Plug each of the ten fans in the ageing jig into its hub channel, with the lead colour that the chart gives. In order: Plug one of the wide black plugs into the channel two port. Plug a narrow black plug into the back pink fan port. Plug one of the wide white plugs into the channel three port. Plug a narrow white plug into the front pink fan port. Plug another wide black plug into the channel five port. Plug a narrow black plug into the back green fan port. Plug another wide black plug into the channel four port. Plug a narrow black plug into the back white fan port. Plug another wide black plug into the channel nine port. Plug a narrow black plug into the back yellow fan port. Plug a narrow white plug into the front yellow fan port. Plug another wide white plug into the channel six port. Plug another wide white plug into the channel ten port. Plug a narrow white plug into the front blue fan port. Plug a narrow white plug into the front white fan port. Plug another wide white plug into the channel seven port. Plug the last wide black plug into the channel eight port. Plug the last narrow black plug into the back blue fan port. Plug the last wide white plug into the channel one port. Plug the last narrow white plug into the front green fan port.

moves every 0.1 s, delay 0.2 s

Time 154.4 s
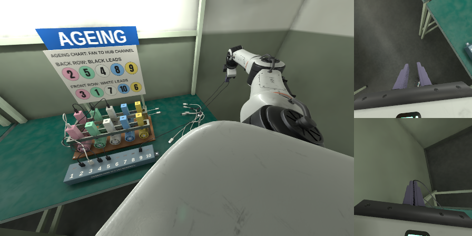C542 R588594461523581554495556418002e568537349 L382571198474597503511500599029e413527125 E441542

hold
R499500499 L500500501
R497498497499500501500 L503502506500502500500
R494494494499499502500 L506504514500506500500
R489488489500499503500 L511507527500511499500
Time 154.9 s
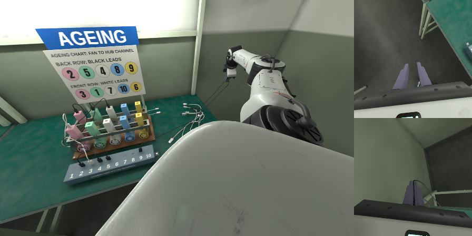C542 R588594461523581554495556418002e569537349 L382571198474597503511500599029e413527125 E441542

R483483484501499504500e523513485 L516509539500515499500
R479478480500499505500e520516484 L520512549500518499500
R476475477500498505500 L523514554500520499500e478487538
R475476475500498505500 L524514556500522499500
R473478474499499505500 L524514557500522499500
